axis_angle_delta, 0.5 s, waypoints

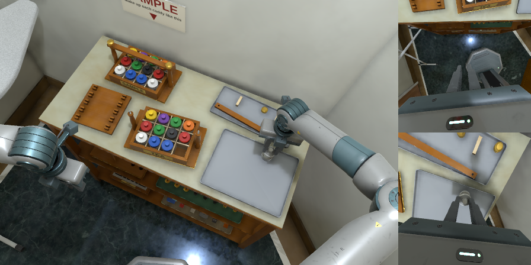R 614 -392 71, 0 0 -100, -17 -98 0, 30. L 392 179 247, 0 0 -100, -23 -97 0, 17. Base. Camera 175 -137 1087, 43 0 -90, 7 -100 3

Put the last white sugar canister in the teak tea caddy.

right position: 0.0 0.0 0.3; gripper: 0.0
left position: 0.0 0.0 0.0
base: 0.0 0.0 0.0
